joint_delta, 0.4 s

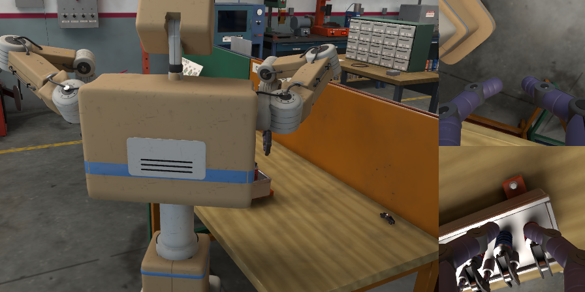R joints 114 31 -117 100 -72 16 -29, 406 -262 185, 0 0 -100, -99 -11 0, 24, tips 0 -21 146, 0 20 147. L joints 129 58 -124 134 -77 14 37, 284 351 201, 0 0 -100, 56 83 0, 18, tips 0 18 146, 0 -17 146. Torso joints 594. Base. Camera -1005 -193 750, 93 7 -37, 9 -100 3

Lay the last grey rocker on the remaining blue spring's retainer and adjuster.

R511671453577495438591501t500501500i500500500 L502499501500499502501501t500499500i500500500 T499 B500500500
